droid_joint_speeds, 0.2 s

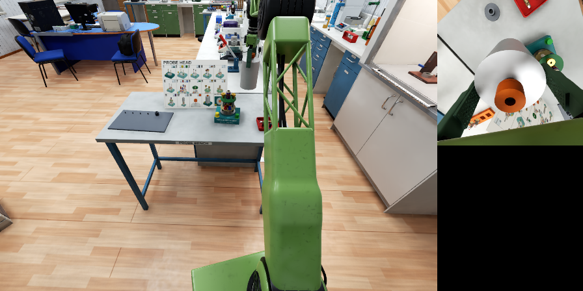R joints 14 44 57 0 79 110, 1007 -232 311, 0 0 -100, -83 56 0, 96. Torso joints 633. Base. Camera 21 176 679, 71 -16 -69, -22 -97 0

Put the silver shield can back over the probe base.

[-0.15, -0.22, 0.17, 0.00, 0.05, 0.15, 0.12, 0.000, 0.000, 0.000, 0.00]
